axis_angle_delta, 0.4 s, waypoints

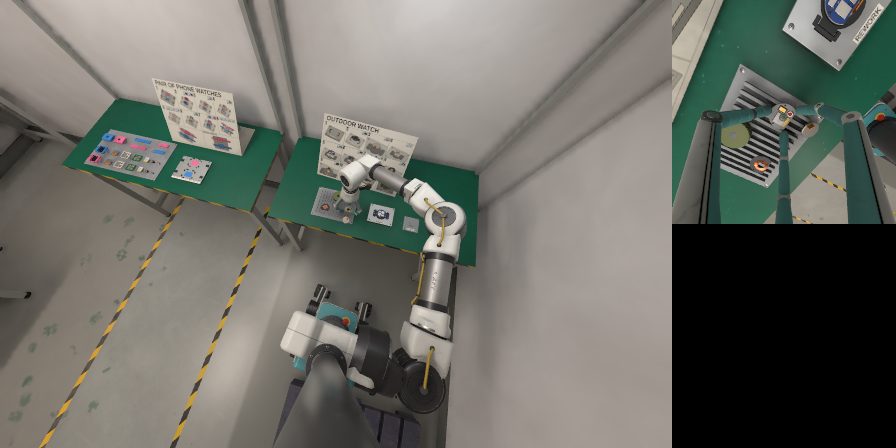R 576 127 777, 0 0 -100, -99 -13 0, 43, tips 0 -28 199, 24 14 199, -24 14 199. Camera 129 17 1763, 33 13 -93, 35 -94 0

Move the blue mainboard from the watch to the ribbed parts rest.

position: -0.1 0.0 0.5; rotation: -0.21 -0.44 -0.87 0.1; gripper: 4.6; thumb: 0.0 -0.2 0.0; index: 0.1 0.1 0.1; middle: -0.2 0.1 0.0
